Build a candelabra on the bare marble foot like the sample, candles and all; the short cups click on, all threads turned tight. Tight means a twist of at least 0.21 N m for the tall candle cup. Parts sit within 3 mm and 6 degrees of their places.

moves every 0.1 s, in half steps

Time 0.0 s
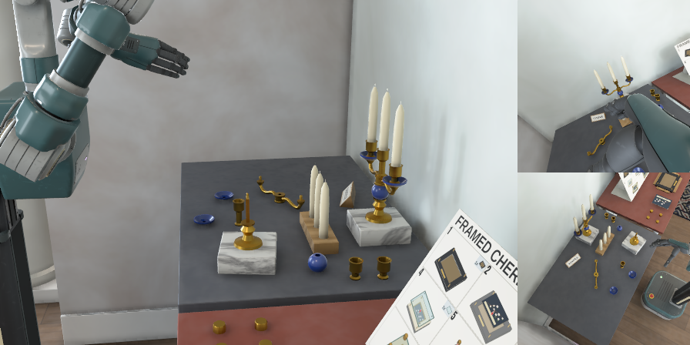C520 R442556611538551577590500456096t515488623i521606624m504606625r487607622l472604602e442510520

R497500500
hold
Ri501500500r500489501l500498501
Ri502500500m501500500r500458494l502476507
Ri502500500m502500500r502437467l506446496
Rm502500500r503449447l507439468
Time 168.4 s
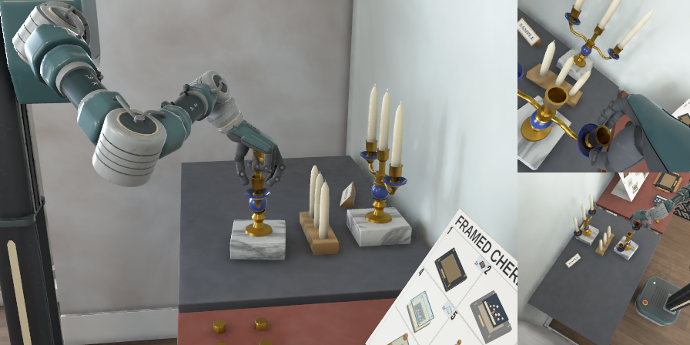C520 R500611555500600500600500508036t515521624i524572625m506572625r490540566l478539560e449567473

Rt500503500i500495500m500495500
Rt500503500i500495500m500495500
Rt500503500i500495500m500495500
Rt500504500i500495500m500495500
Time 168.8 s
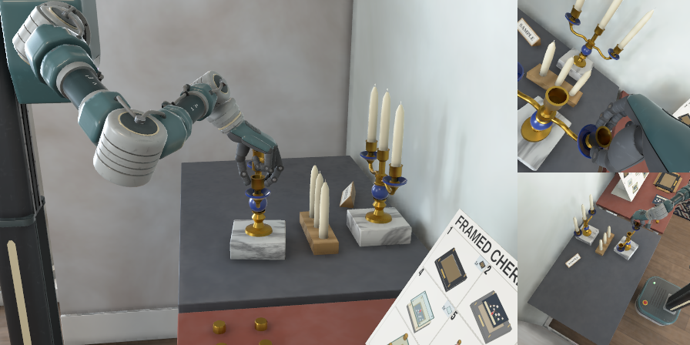C520 R500611555500600500600500508028t515524624i524566625m506566625r490540566l478539560e449567473

Rt499500500i500499500m500499500
Rt500505499i499498499m500498499r500500499l501500499
Rt501509498i499496499m500496498r500500497l501500497
Rt501512497i499494498m500494497
R496498502r500500497l501500497
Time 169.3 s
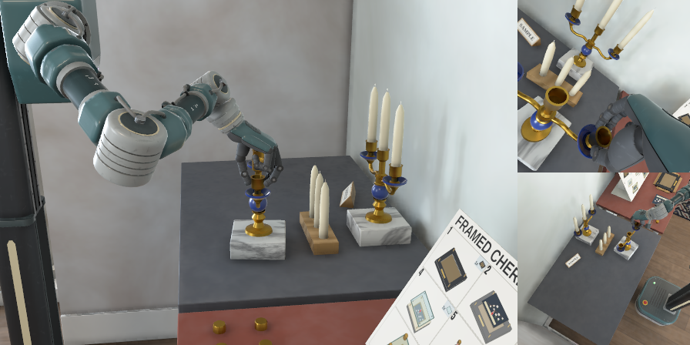C520 R500611555500600500600500508024t515525624i524564625m506565625r490540563l479539557e449567473

R496494502t501511498i499494498m500494498r500500497l501500497
R498492503
R498490503m500493498r500500497l500500498
Rr500500497l500500498
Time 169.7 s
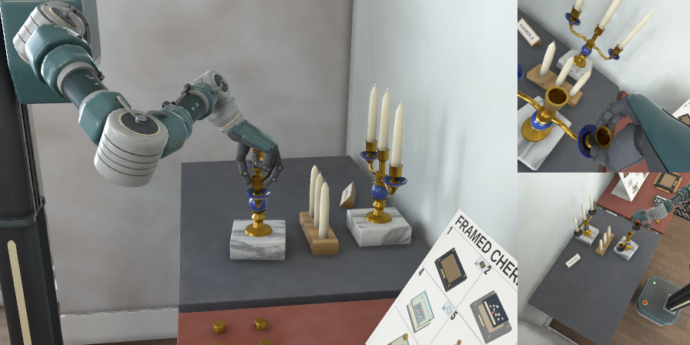C520 R500610555500600500600500508024t515525624i524565625m506565626r490540560l479539554e449567473

hold
hold
R496498502t501517496i499491498m499490496r500501499l500501499
R496502502t502522494i498488497m499488495
R496504502t502522493r500501499
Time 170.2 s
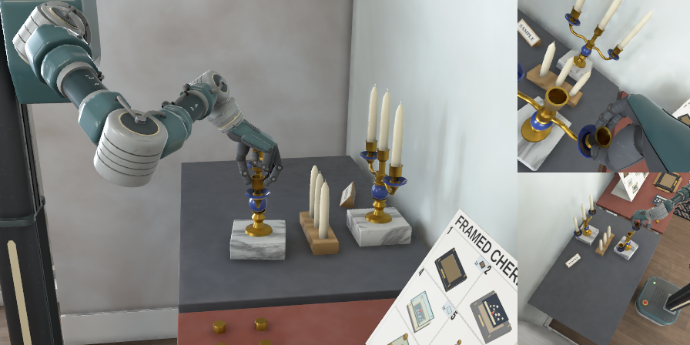C520 R500610555500600500600500508023t515526624i524564625m506565626r490540558l479540552e449567473

R494502501t502523493i498487496m500487495r499501499l500501499
R493502503e501492496
R492502501r500501499l500501499
hold
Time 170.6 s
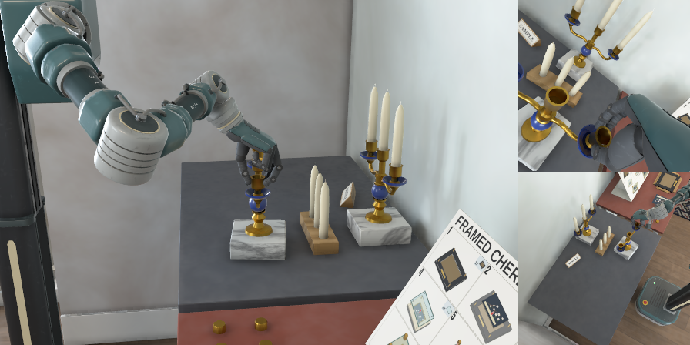C520 R500610555500600500600500508023t515527624i524564626m506565626r490541557l478541551e449566473

hold
R492506501t503525491i497486495m499485493r499501499
R489508502t503527491i497485495m499484493
R489510502i497484495
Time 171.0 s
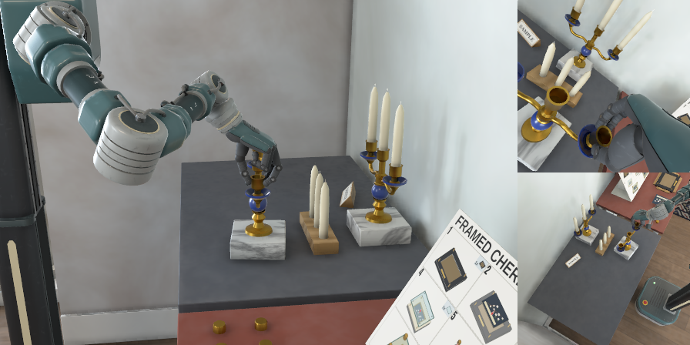C520 R499611555501600500600499508022t515528624i524564626m505565626r490542556l478541551e449566473

R487512501m500483493
R487512501r500501500
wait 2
R489516502t505535484i496478491m500478489
R489520502t506537483i496477491m500477489
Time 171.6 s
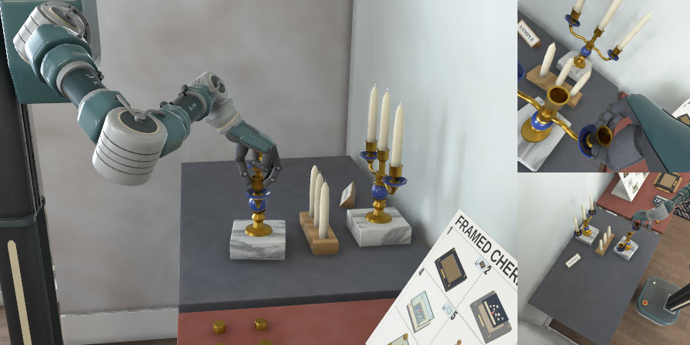C520 R499611555501600500600498508022t514528624i524565626m505565626r490543556l478541551e449567473

R489524502t506538483i497476491
R488526499m501477489
R488528499t506538482i496478491m502478490
R490528500
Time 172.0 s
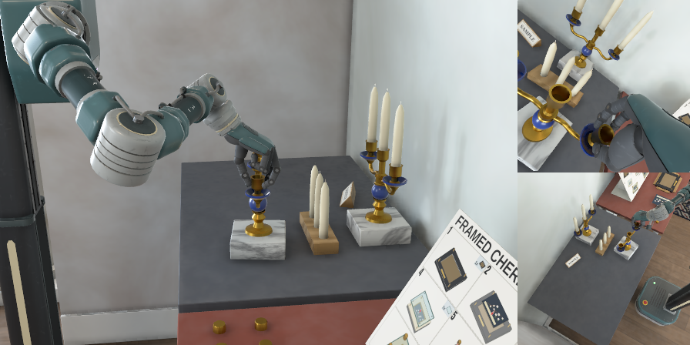C520 R499612555502600500600498508018t514530623i527564626m499563625r490543556l478541551e448567473

hold
hold
hold
R493514500t505531487i497480493m502481491r500500499l500501500
R496506499t504524491i498484495m502484493
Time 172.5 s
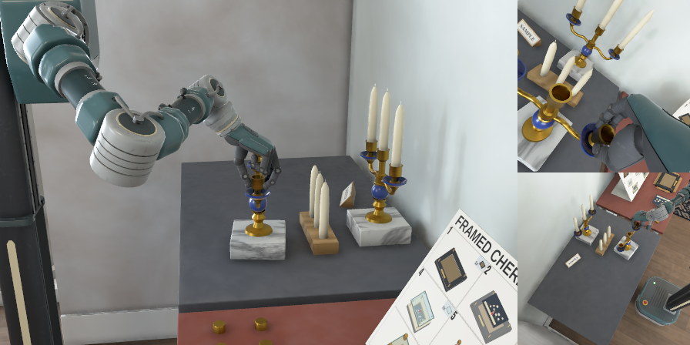C520 R499612555502600500600498508021t514529623i524565626m504566626r490543556l478542551e448567473

R499500502t503520494i498486496m501486495
R499496502t502518495i498488497m500488496
R499496502t501516495i498490497m501489496
R499496502t501515496m501490497
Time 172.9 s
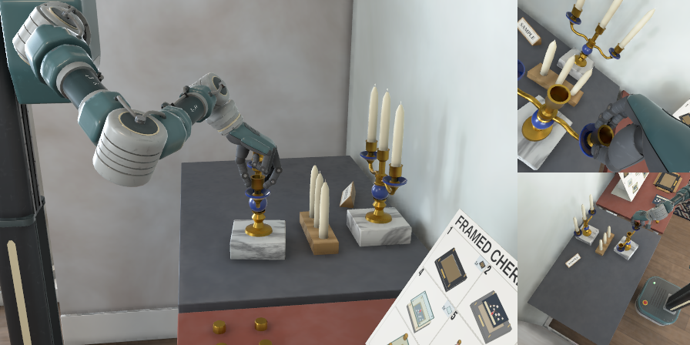C520 R499612555500600500600500508022t515527624i525564626m505565626r490543556l478542551e449567473

Rt501514497i498492498m501491497
Rt501513497
Rt501510498i498494499m500494498
Rt500504499i499498499m500498499
Rt500500499i500501500m500501500
Rt500499500m500501500
R499496502t500499500i500502500m500502500
R499482502t500498500i500502500m500502500
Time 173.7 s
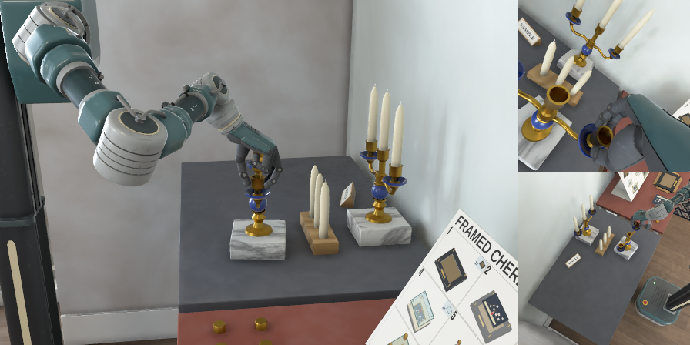C520 R500611555500600500600500508027t515524624i525566626m505567627r490543556l478542551e449567473

R498466503t500495499i500507499m500506499r500499501l500499501
R498446510500502500500t500491499i499509499m501509499r500499502l501498505
R498436520500504500500t500494500m501507499r500498506l500499503
R499436543500508500500t500498500r500499504l501498505
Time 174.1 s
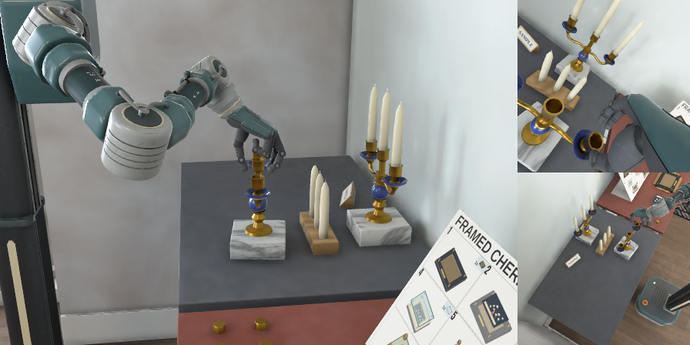C520 R500602557500600500600500507043t515517624i524575625m506575626r490541558l478541554e452565475

R501446564500512500500t500501501r500497504l500500503e565500565
R502466584500514500500r500498503e571508587
R501486589498514499500m500499500r500499503l500500502
R498506572498510499500
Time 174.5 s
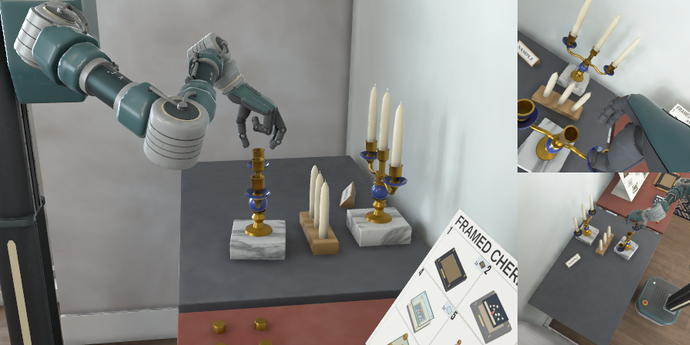C520 R500594572500600500600500498043t515518625i524576625m506576625r490539563l478540557e466566492

R497520549500506500500
R497530525500504500500r500501502l501500501
R496532512
R497520505
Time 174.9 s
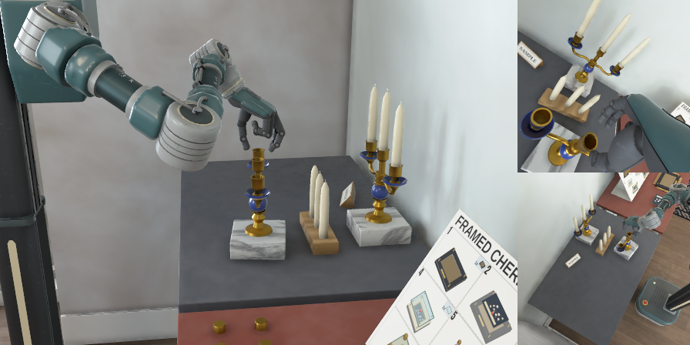C520 R500599578500600500600500494042t515518625i524576625m506575625r490540565l479540559e468571499

R498508503l500499501
hold
hold
R496520502t500503500i500498501m500497500
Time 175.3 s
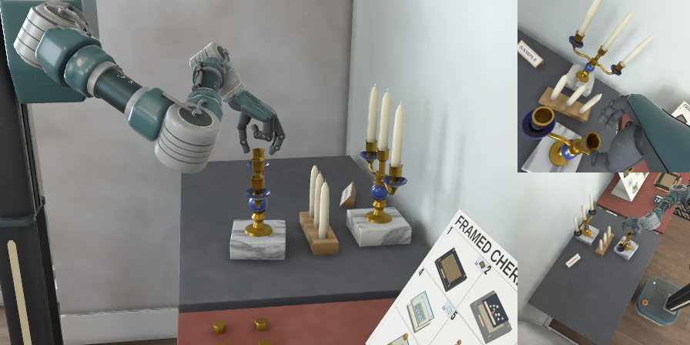C520 R500600579500600500600500494042t515518625i524576625m506575625r490540566l478539560e468571499

R494538501i499499500m500499499
R493544500t501508499i499497500m500497499r500500499l501500498
R496534502t500501500i500499500m500499500r500500501l501500500
R496522502t500504499i500497500m500498500r500500499l500500499
